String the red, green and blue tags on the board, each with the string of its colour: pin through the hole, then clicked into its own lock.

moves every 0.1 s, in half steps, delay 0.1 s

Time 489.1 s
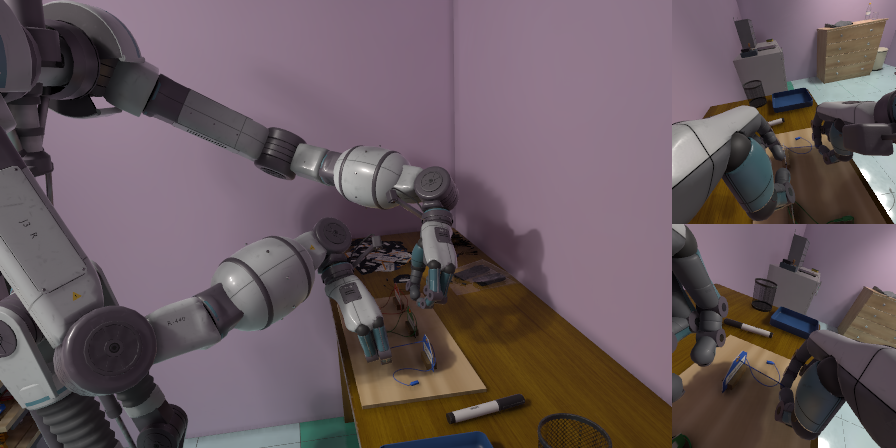C517 R510626439526597497512494401000t524547633i529565636m509556578e410583388 L531610458464593491476500597005t524460633i527423635m509446593e460542555

Rt500505498i500495497
hold
R500500500t501505498
hold
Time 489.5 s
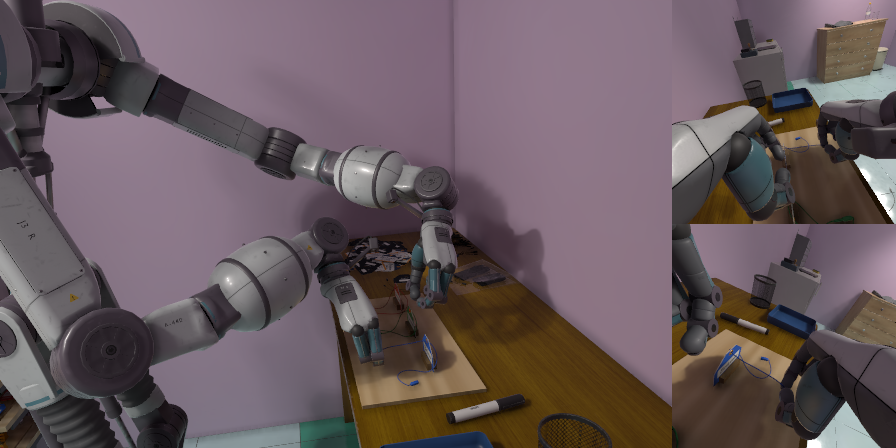C517 R508626439522598497513494401000t524547633i528565636m509556578e410584388 L531610458464593491476500597005t524460633i527423635m509446593e460542555

hold
R503500501
R505502502t501504498i501496498
R509504500m500500501
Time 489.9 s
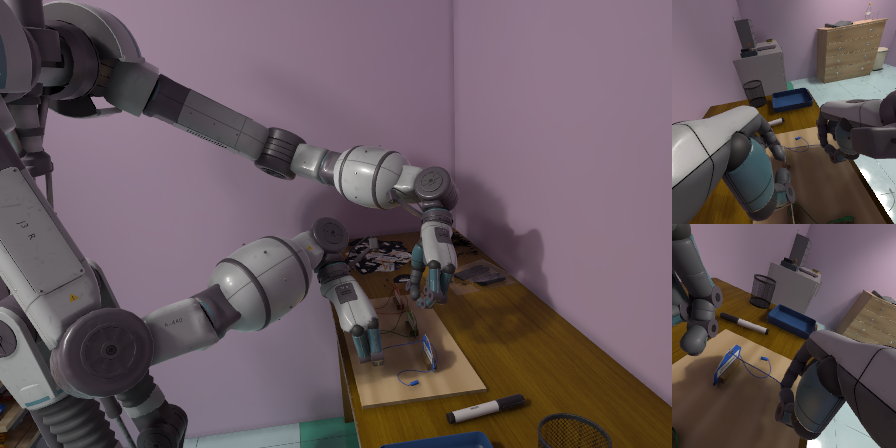C517 R508626439521598497513494401000t524547633i528565636m509556578e410584388 L531610458464593491476500597005t524460633i527423635m509446593e460542555

R509506500
R510508502m500499502
R510508502502500499500t501503498m500499502
R509508500505500497500i500497498m500499502
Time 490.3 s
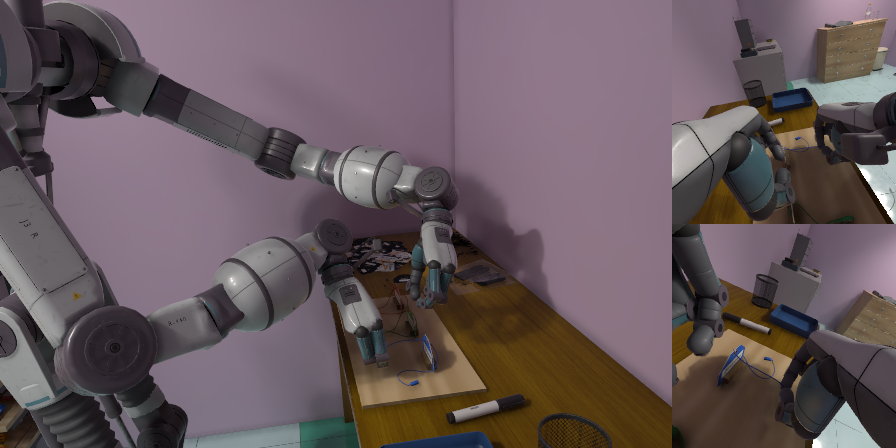C517 R510628439521598497513494401000t524547633i528565636m509556580e411584389 L531610458464593491476500597005t524460633i527423635m509446593e460542555

R509508500505500497500t501503499m500500502
R507508501504500495500
R507510501504500495500
R507510501503500494500m500500501
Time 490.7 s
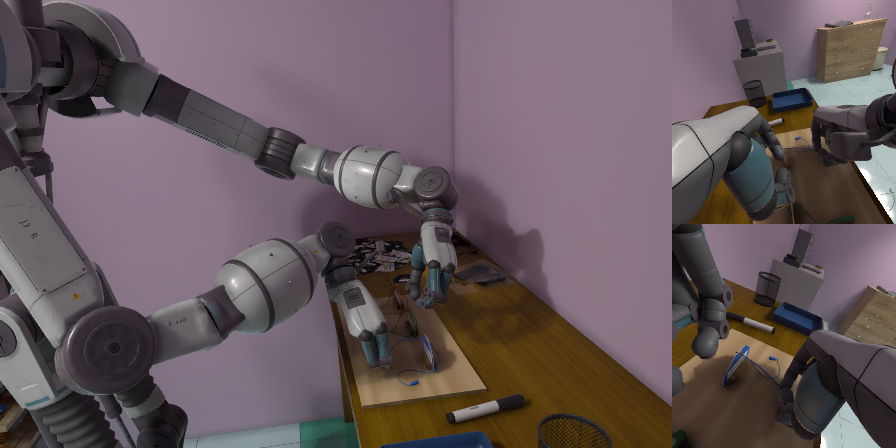C517 R512629439523597499513496401000t524547633i528565636m509555582e410584389 L531610458464593491476500597005t524460633i527423635m509446593e460542555

R507508501502500495500
R504506500502500495500t500503499
R504504500m500500499
Rt501504498i501497498m500500498
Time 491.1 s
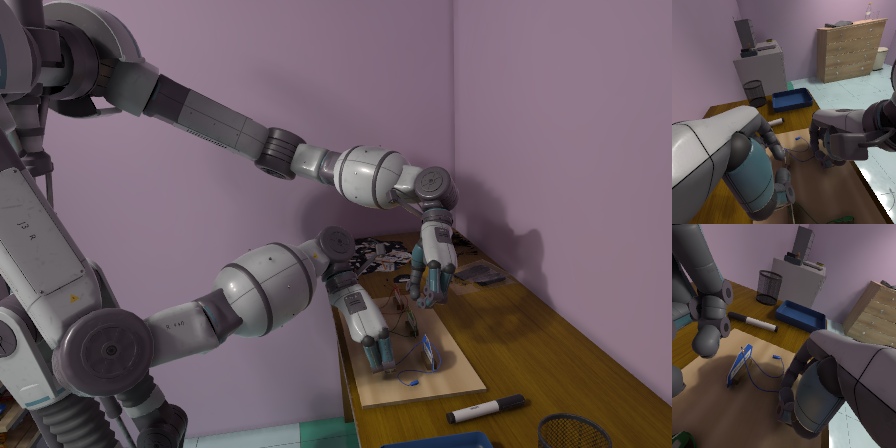C517 R513631440527596502513498401000t524548633i528564635m509555583e409584389 L531610458464593491476500597005t524460633i527423635m509446593e460542555

Rt501503499i501497499
Rt501504498
Ri500496498m500500499
Rt500505498i500496498m500501499
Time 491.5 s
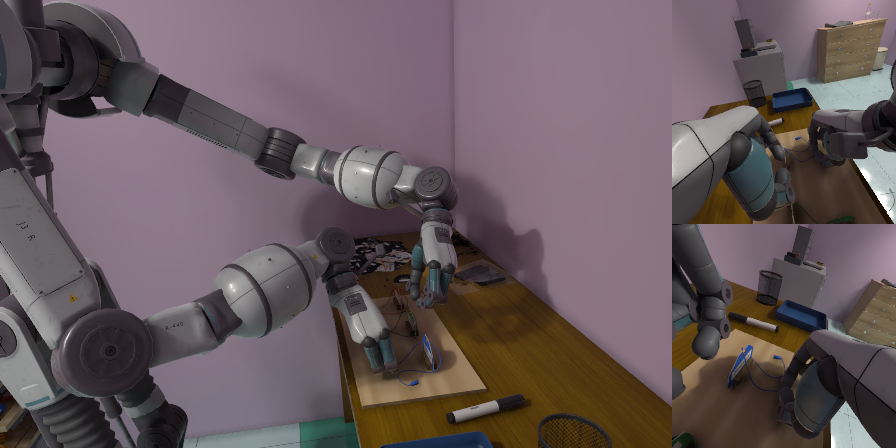C517 R514631440527596502513498401000t524548633i529564635m509555581e409584389 L531610458464593491476500597005t524460633i527423635m509446593e460542555

Rt501505498m500501498
hold
Rt501504498i501497498m500499500
Rt501499499i500503499m500499506
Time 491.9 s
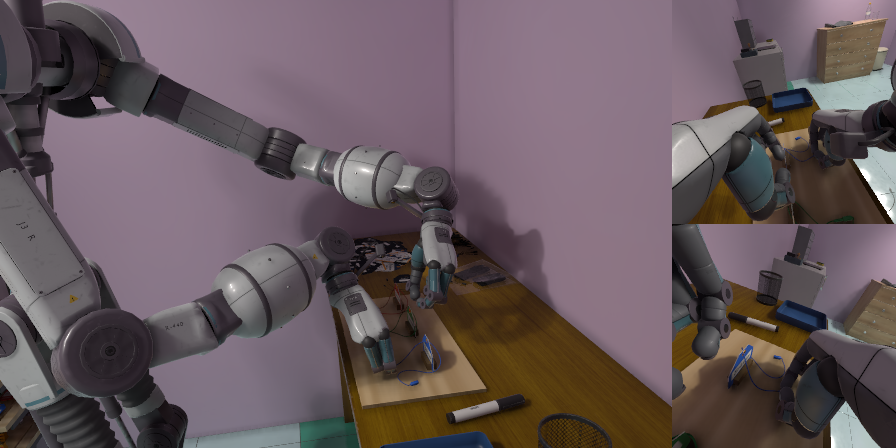C517 R514631440527596502513498401000t524549633i528564635m509556579e409584389 L531610458464593491476500597005t524460633i527423635m509446593e460542555

Rt500494500i499509500m500500507
Rt500493501i498511501m500498510
Rm500499509
hold
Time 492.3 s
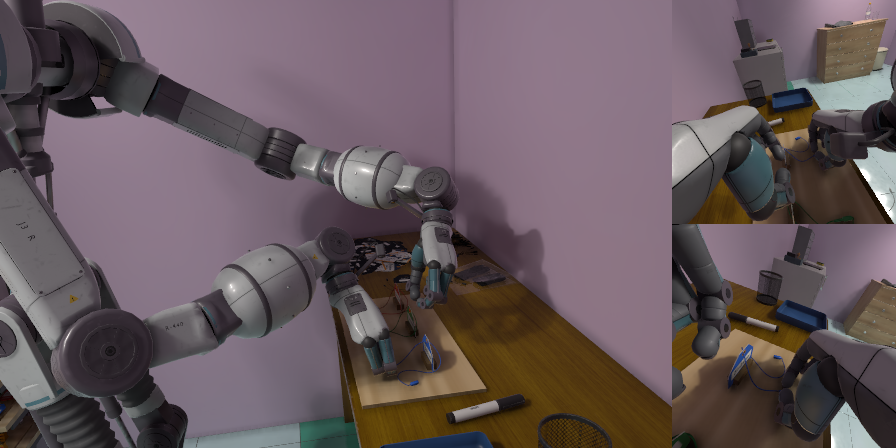C517 R514631440527596502513498401000t524544633i527572635m509555586e409584389 L531610458464593491476500597005t524460633i527423635m509446593e460542555

Rt500499500i500501500
hold
hold
hold
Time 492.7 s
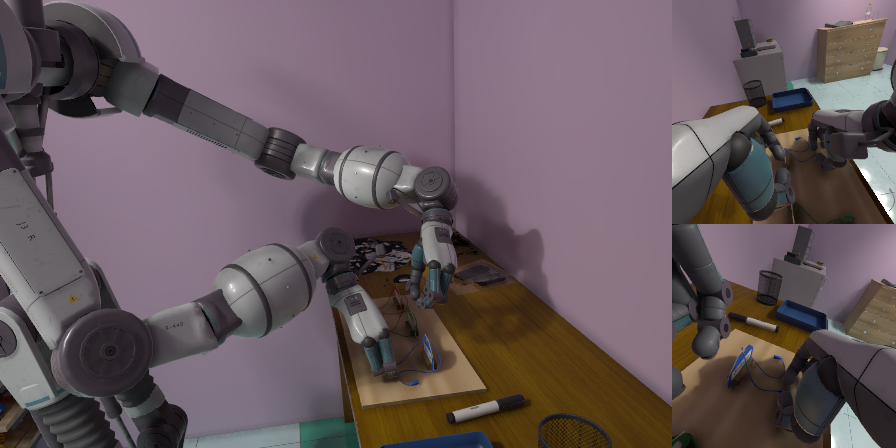C517 R514631440527596502513498401002t524542633i527575636m509554593e409584389 L531610458464593491476500597005t524460633i527423635m509446593e460542555

R500496500
R498492501
R500486496502498499500
R502480490502494499500e500494475
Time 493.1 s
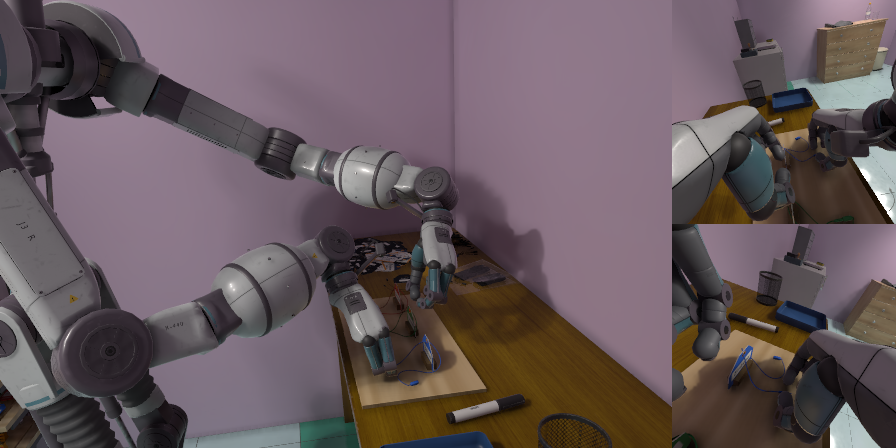C517 R514630440528596502513498401002t524541633i527575636m509554593e409584389 L531610458464593491476500597005t524460633i527423635m509446593e460542555

R508482477506486499500e496490454
R518492461510476497500e487486432
R524500447512470498500e478482416
R524500444514468497500e475478411
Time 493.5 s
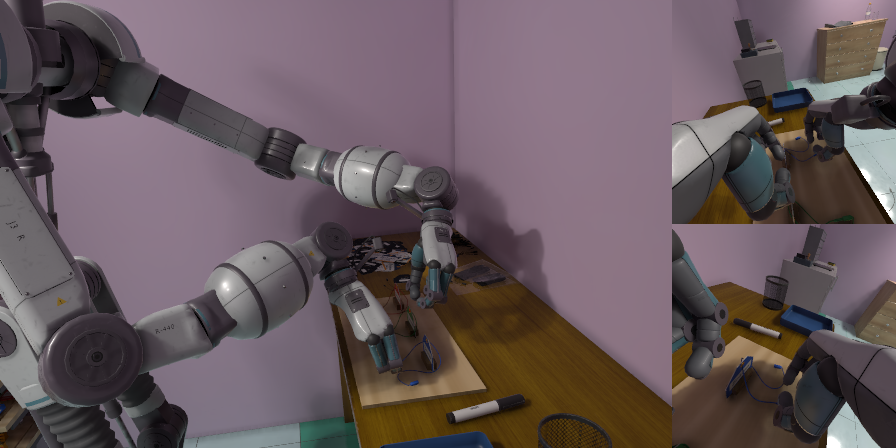C517 R515627436528596508523502403002t524541633i527575636m509554593e408582380 L531610458464593491476500597005t524460633i527423635m509446593e460542555

R523498449513470495500
R518500461512476496500
R510500476508484498500
hold
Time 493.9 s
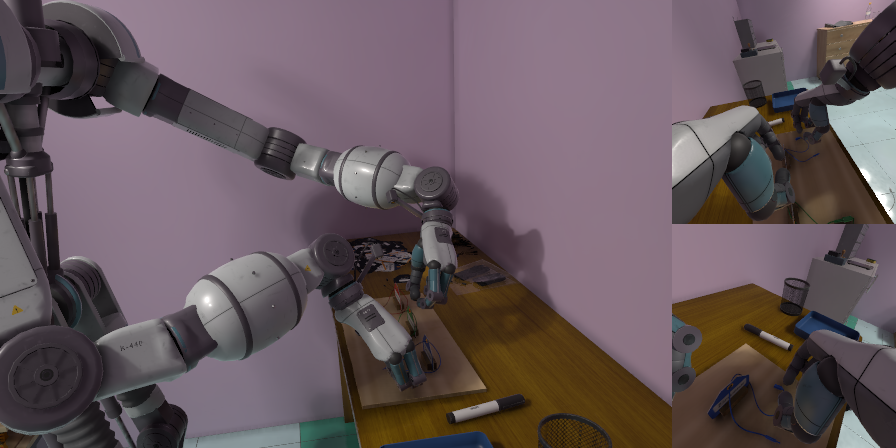C517 R520627426527594522543509410002t524541633i527575636m509554593e404578364 L531610458464593491476500597005t524460633i527423635m509446593e459542555

R501500497
hold
hold
R502504499
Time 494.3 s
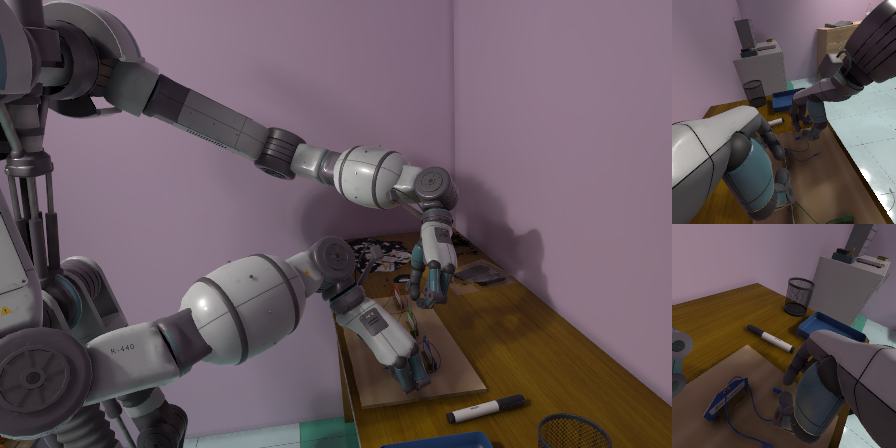C517 R521627425526593524545510411002t524541633i527575636m509554593e403577362 L531610458464593491476500597005t524460633i527423635m509446593e459542555

R503510501500498500500
R504514500500496500500
R504516500499494498500
R502514499
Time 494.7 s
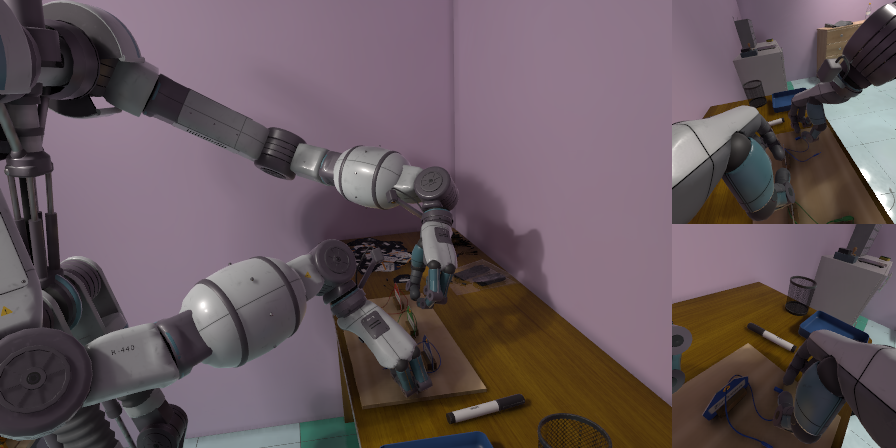C517 R521628425526593524546510412002t524541633i527575636m509554593e403578362 L531610458464593491476500597005t524460633i527423635m509446593e459542555

R500512500
R500508500
R500506500
hold
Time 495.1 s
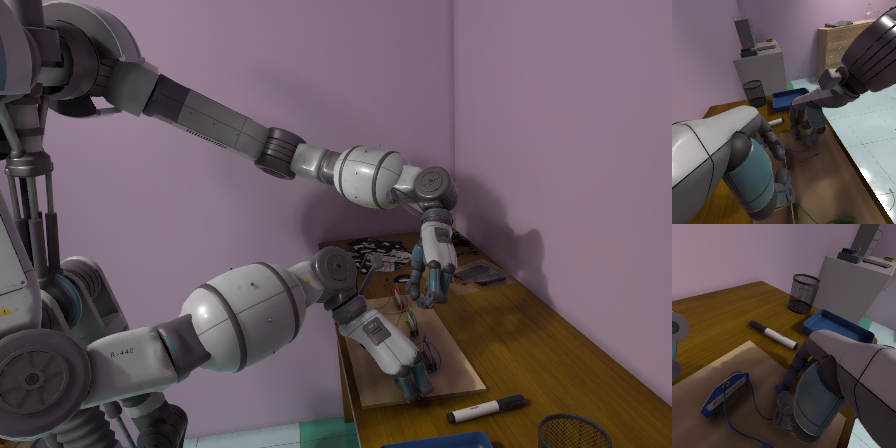C517 R522631425526593524548509413002t524541633i527575635m509554593e403578362 L531610458464593491476500597005t524460633i527423635m509446593e460542555

hold
hold
hold
hold
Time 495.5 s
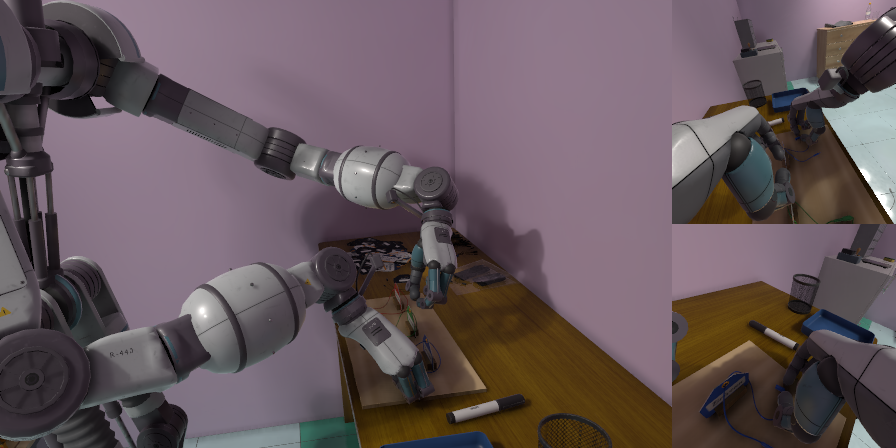C517 R522631425527593524548509413002t524541633i527575635m509554593e403578362 L531611458464593491476500597005t524460633i527423635m509446593e459542555

hold
hold
hold
Ri499501501
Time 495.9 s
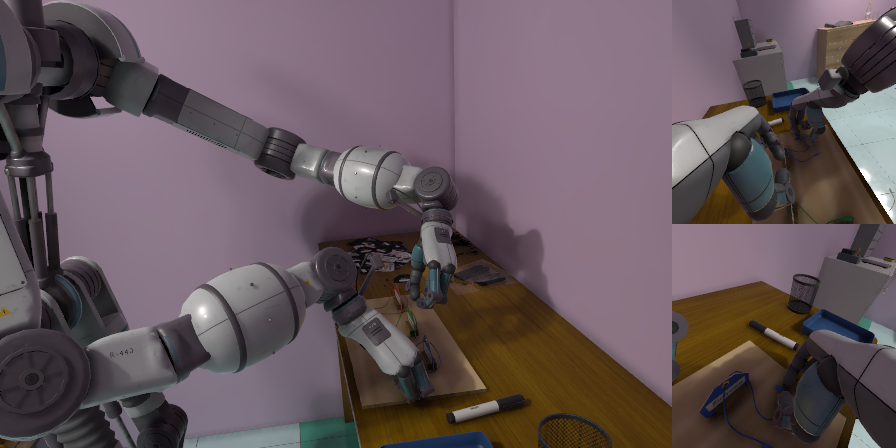C517 R522631425527593524548509413002t524541633i527575635m509554593e403578362 L531611458464593491476500597005t524460633i527423635m509446593e459542555

hold
hold
hold
hold
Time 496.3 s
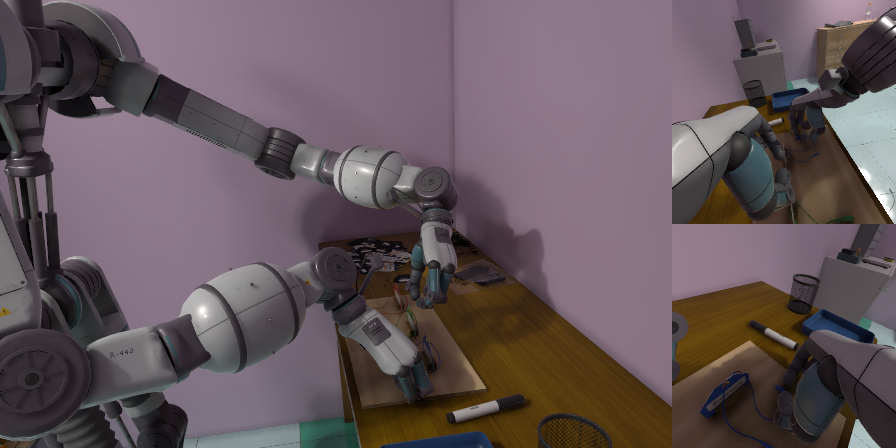C517 R522631425527593524548509413002t524541633i527575635m509554593e403578362 L531610458464593491476500597005t524460633i527423635m509446593e459542555

Ri499501501
hold
hold
hold
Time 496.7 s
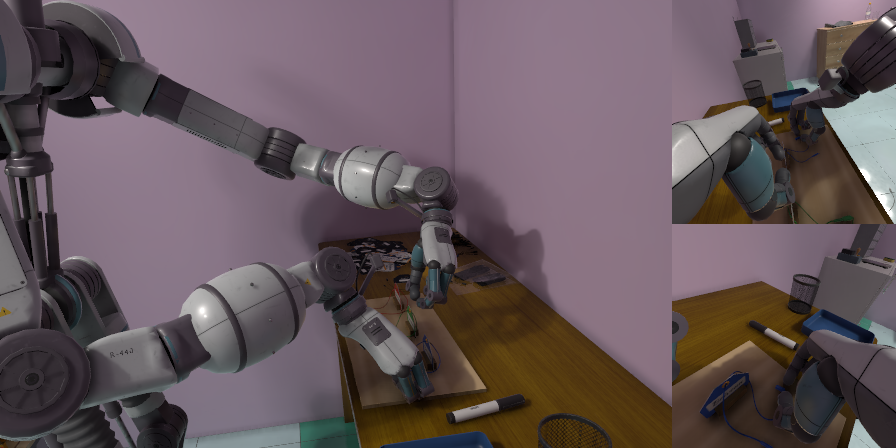C517 R522631425527593524548509413002t524541633i527575635m509554593e403578362 L531610458464593491476500597005t524460633i527423635m509446593e459542555

hold
Ri499501502
hold
hold
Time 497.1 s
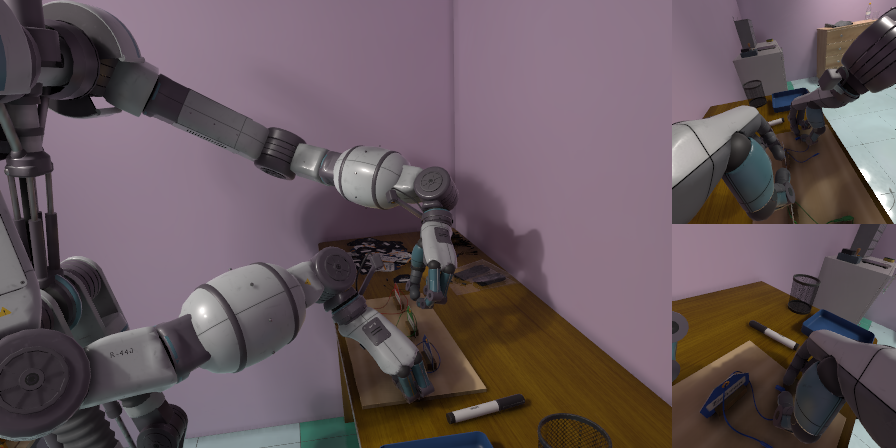C517 R522631425527593524548509413002t524541633i527575635m509554593e403578362 L531610458464593491476500597005t524460633i527423635m509446593e459542555

hold
hold
Ri499501501
Ri499501500
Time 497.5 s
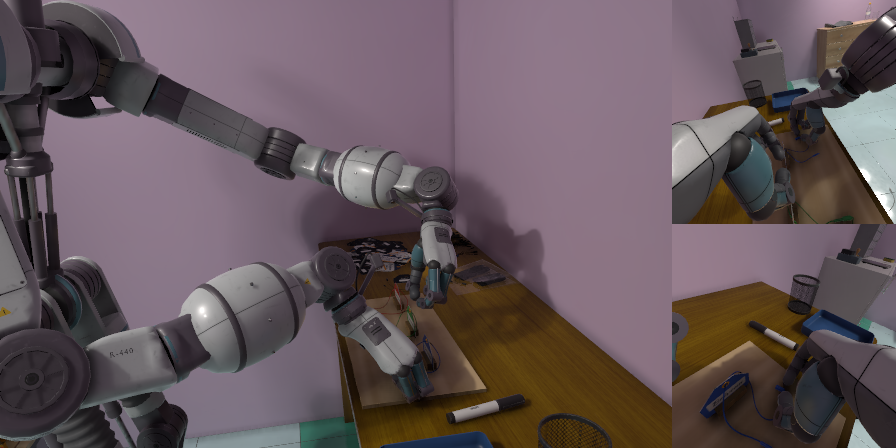C517 R522631425527593524548509413002t524541633i526575636m509554593e403578362 L531610458464593491476500597005t524460633i527423635m509446593e459542555

hold
hold
Ri499502501
hold
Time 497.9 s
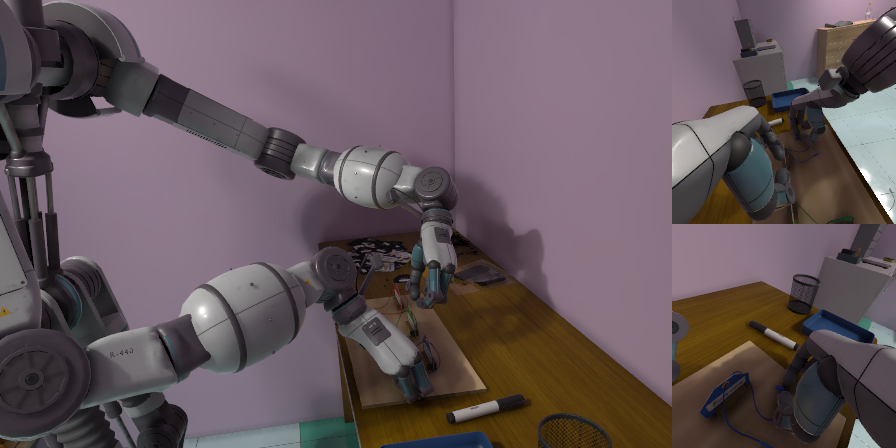C517 R522631425527593524548509413002t524541633i527575635m509554593e403578362 L531610458464593491476500597005t524460633i527423635m509446593e459542555

hold
hold
hold
hold
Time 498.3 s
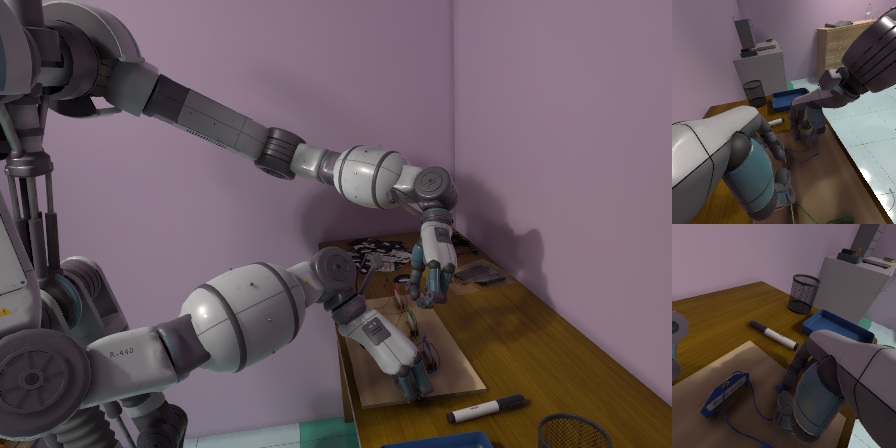C517 R522631425527593524548509413002t524541633i526575635m509554593e403578362 L531610458464593491476500597005t524460633i527423635m509446593e459542555

hold
hold
hold
hold
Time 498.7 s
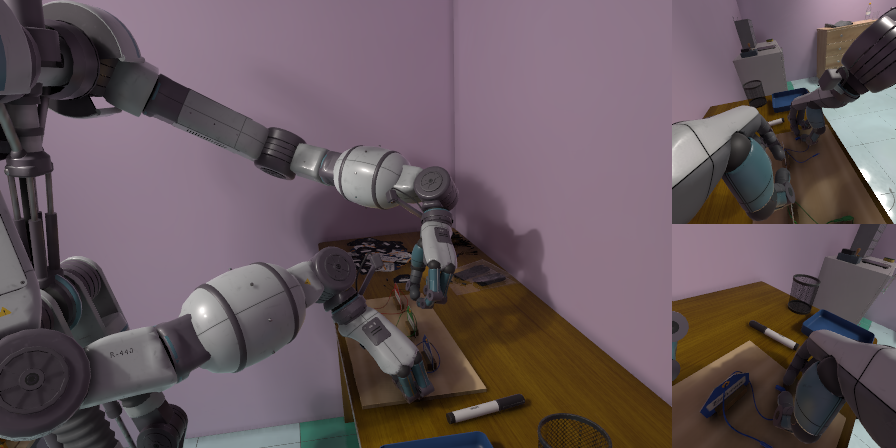C517 R522631425527593524548509413002t524541633i526575635m509554593e403578362 L531610458464593491476500597005t524460633i527423635m509446593e460542555

hold
hold
hold
hold
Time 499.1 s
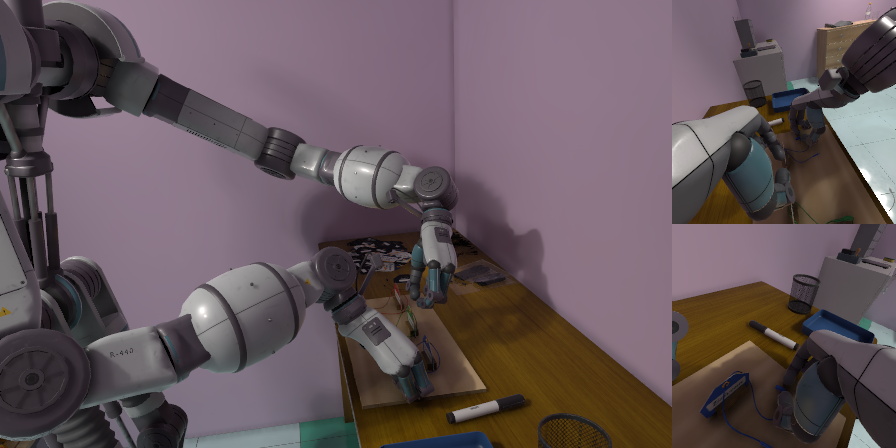C517 R522631425527593524548509413002t524541633i526575635m509554593e403578362 L531610458464593491476500597005t524460633i527423635m509446593e460542555

hold
hold
hold
hold
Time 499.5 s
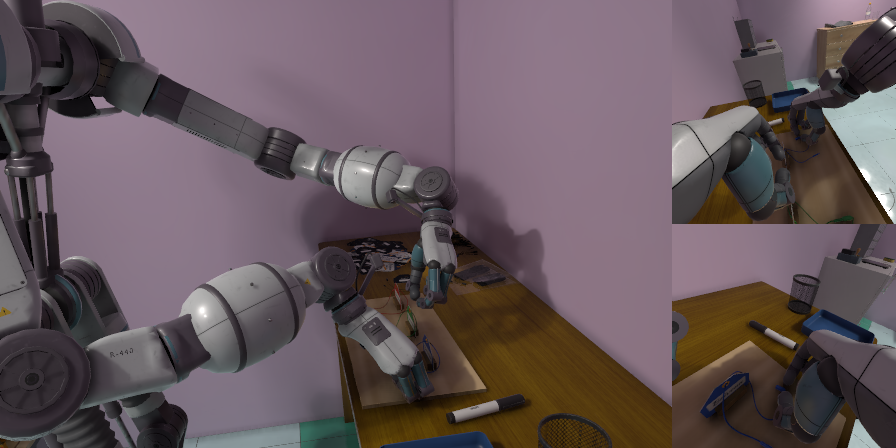C517 R522631425527593524548509413002t524541633i526575635m509554593e403578362 L531610458464593491476500597005t524460633i527423635m509446593e459542555

hold
Rt500503500i500498500 Lt500499500i500502500
Rt500505500i501495500
R501506502
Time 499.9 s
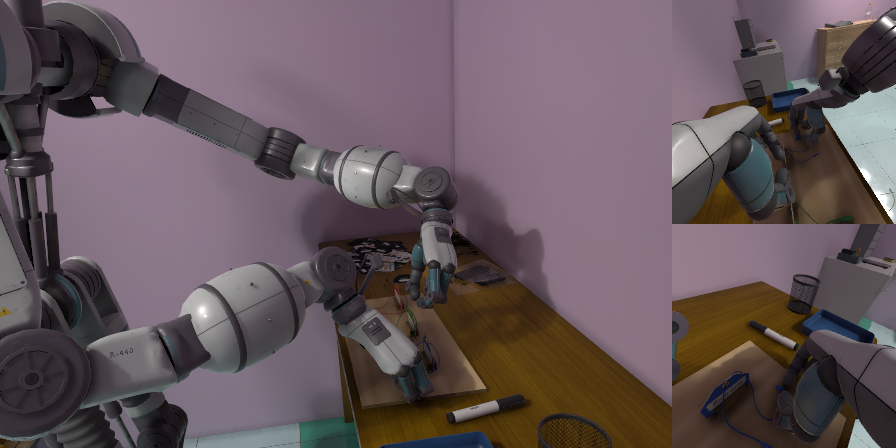C517 R522631425527593524548509413002t524542633i526575635m509554593e403578362 L531610458464593491476500597005t524460633i527423635m509446593e460542555

R499504503t500504500i501495500
Rt500503500i500496501
Rt500503500i500496501
Rt500503500i500496500
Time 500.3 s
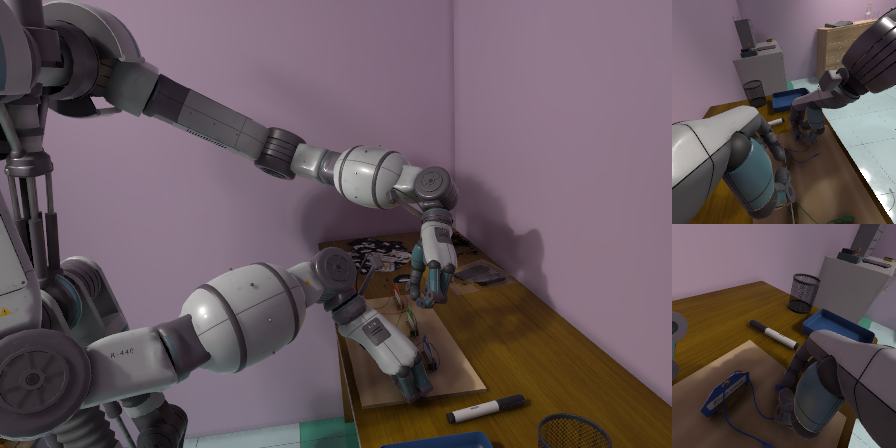C517 R522631425527593524548509413000t524547633i528570635m509554593e403578363 L531610458464593491476500597003t524459633i527425635m509446593e460542555

R500504500t500501499i500498499
Rt501504498i501496498m500500497
Rm500500496
hold
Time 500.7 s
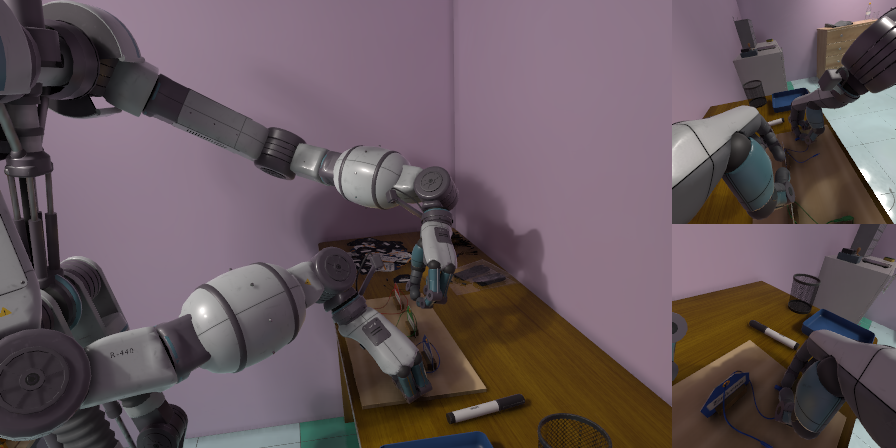C517 R522631425527593524548509413000t524547633i528567636m509554591e403578363 L531610458464593491476500597003t524459633i527425635m509446593e459542555

Rm500500496
Rt501505498i501495498m500500496
hold
Rt501506497i501494497m500500496
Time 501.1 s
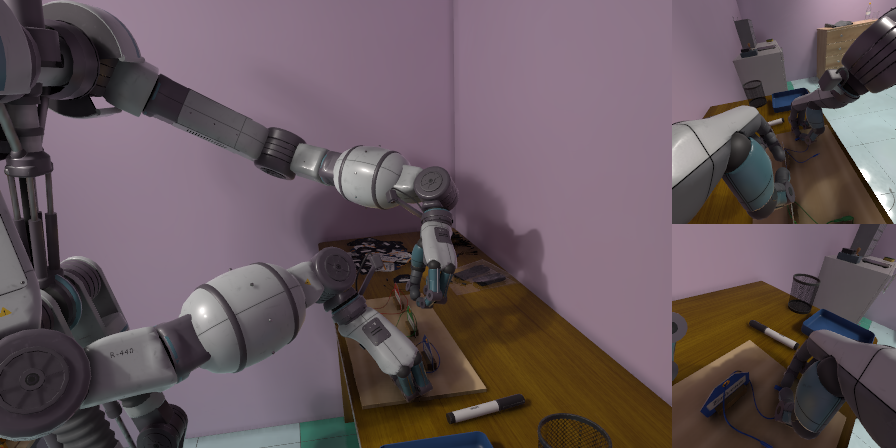C517 R522631425527593524548509413000t524547634i528567636m509554586e402578363 L531610458464593491476500597003t524459633i527425635m509446593e460542555

hold
Rt501508496i501493496m500500496
hold
Rm500501497
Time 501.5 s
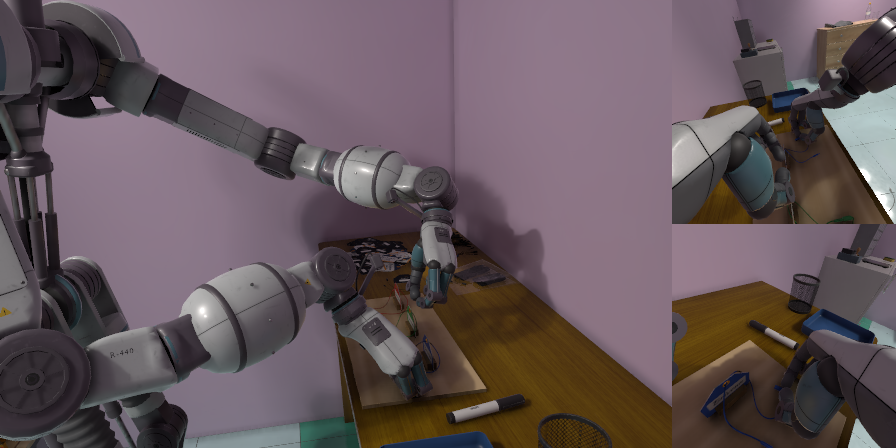C517 R522631425527593524548509413000t524548633i528567636m509554583e402578363 L531610458464593491476500597003t524459633i527425635m509446593e460542555

hold
L496502497500498500500
R500500500 L485508492499494498500
R497496499m500501499 L467516486499488498500
R493492499501502502500 L450526479496482497500
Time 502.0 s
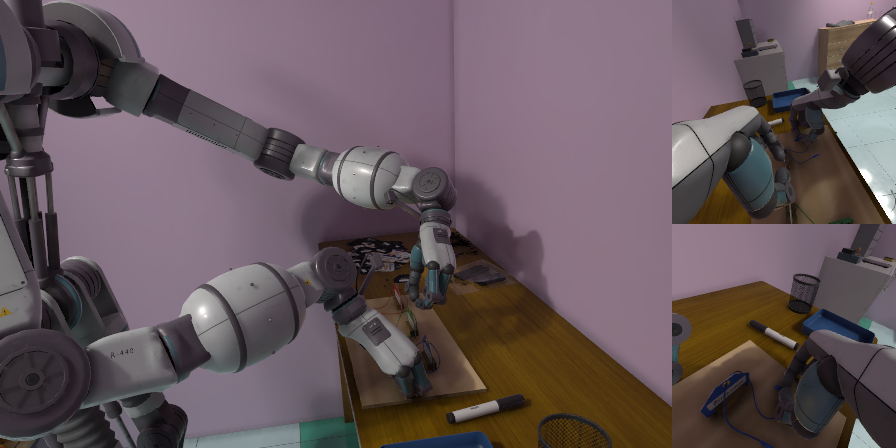C517 R522631425526593525548509413000t524548633i528567636m509555580e402578363 L530611457464593490474500597003t524459633i527425635m509446593e458543556

R487488500501506502500t501505498i501495498 L440530473495478496500e460526544
R477490503500516500500t500504498i500496498e495506507 L444536467496480497500e465524532
R468494504498524501500m500499501 L458538464498486496500
R461500503500526504500m500499502 L470544461
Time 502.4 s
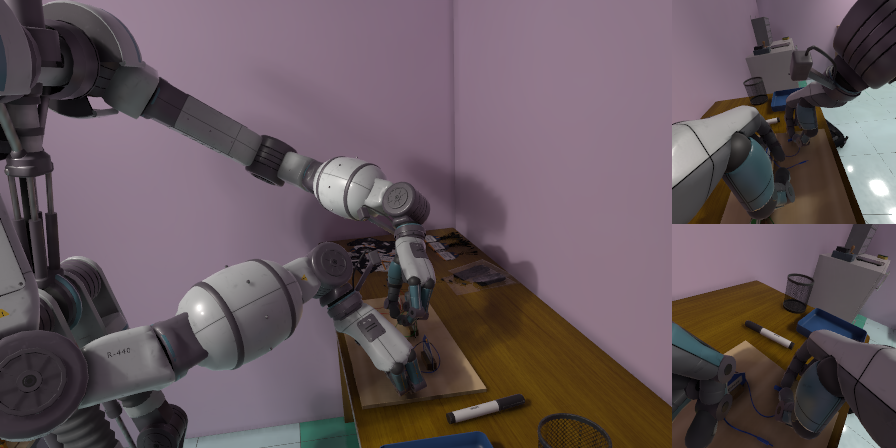C517 R520630425527593524545510411000t524548634i528567636m509556579e402578363 L520616452468593485462502593003t524459633i527425635m509446593e451548564

R465500503500526504500t501505497i501495497m500500501 L484542461
R472498503499520503500t501506497 L493538465498498501500
R480500501497514504500t501507497i501494497m500501499 L497538472
R489500501498508501500t501505497i501495497m500500499 L501526481
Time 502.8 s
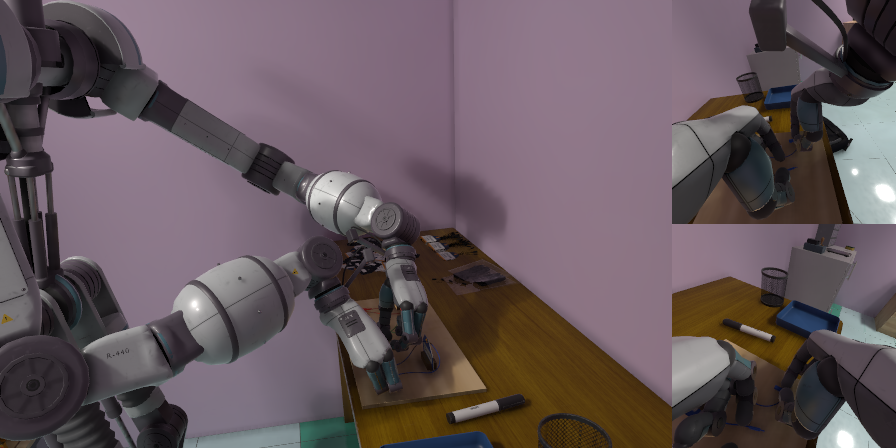C517 R512629425529594519527511404000t524547634i527567636m509556580e398582368 L515626443469593483458503591003t524459633i527425635m509446593e449553559

Rt501505498i501496498 L504516491
Rt501504498i501497498
R500502500m500500501 L500504500
Rm500499502
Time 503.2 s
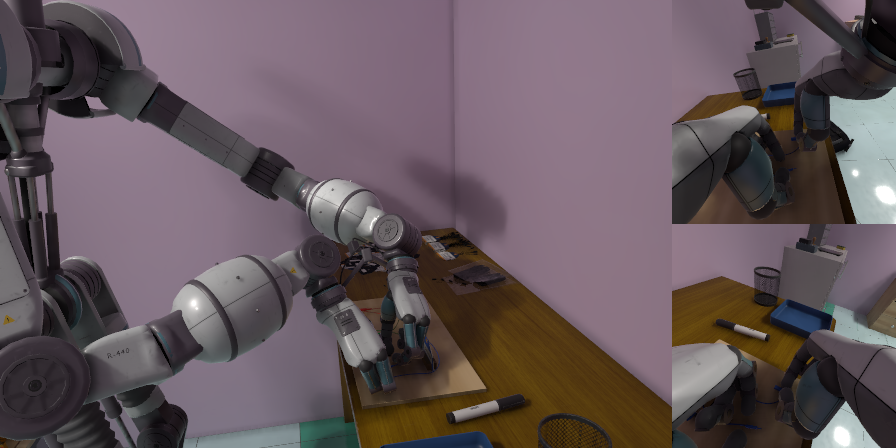C517 R510629425530594517523510403000t524548634i528567636m509556579e398583369 L515630441469593482458503591003t524459633i527425635m509446593e449555555

hold
hold
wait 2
R498502501
hold
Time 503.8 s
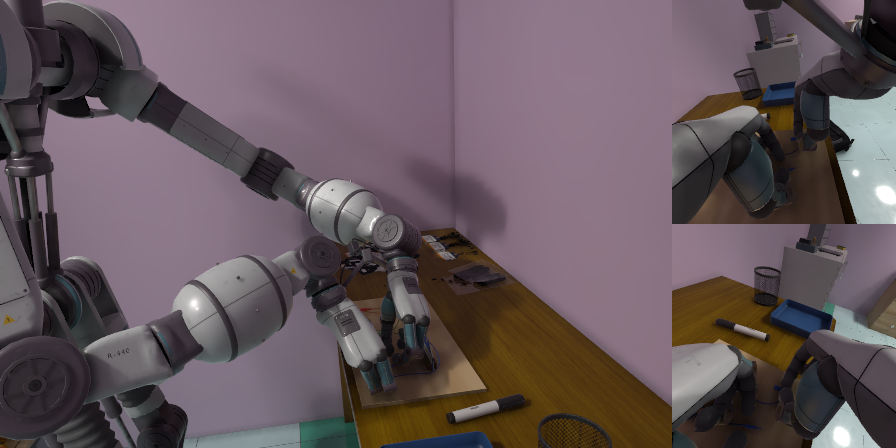C517 R510629425530594517523510403000t524548634i528567636m509555581e398583369 L515630441469593482458503591003t524459633i527425635m509446593e449555555

hold
hold
L499504498500502500500
L497510499
L496514497501502497500
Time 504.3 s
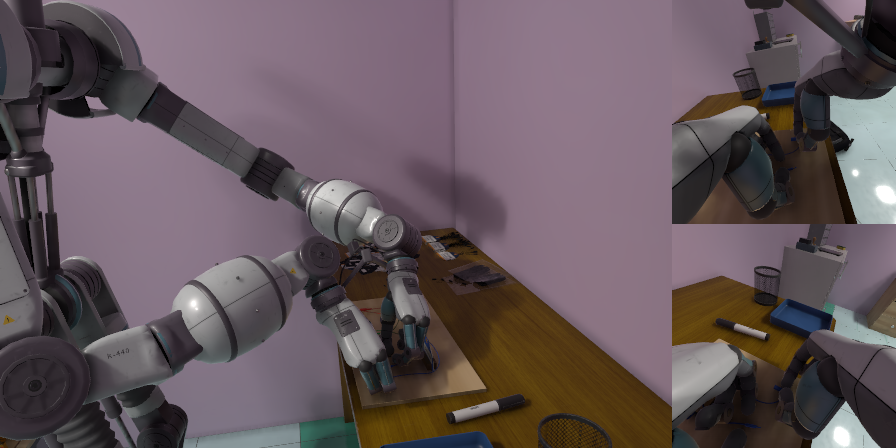C517 R510629425530594517523510403000t524548634i528567636m509555581e398583369 L515630441469593482458503591003t524459633i527425635m509446593e449555555

L497516499501502497500
L497514499
L500514500
L500510500
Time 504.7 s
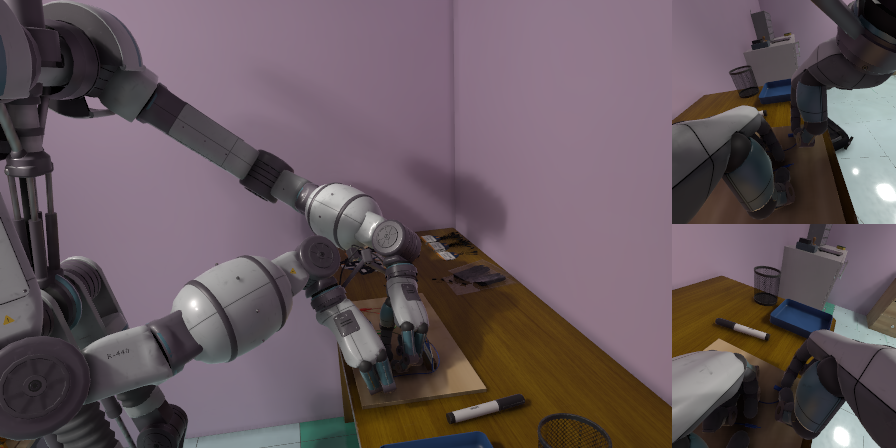C517 R510629425530594517523510403000t524548634i528567636m509555581e398583369 L515633440470594483459503591003t524459633i527425635m509446593e449556554

L500510500
hold
hold
hold
Lt499501502
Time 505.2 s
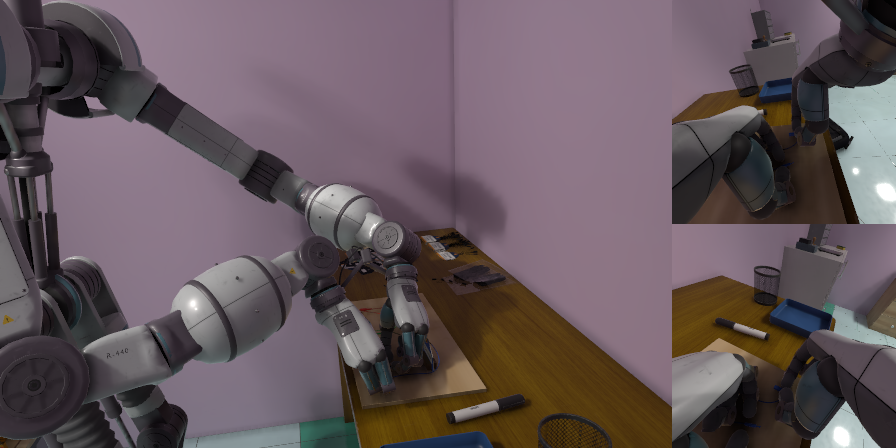C517 R510629425530594517523510403000t524548634i528567636m509555581e398583369 L515634441470594483459503591002t525458632i527425635m509446593e449556554

Li500501500
Lt499497501i501504500
hold
Lt499496501i500505501
Li500504501
Lt499497501i500505500
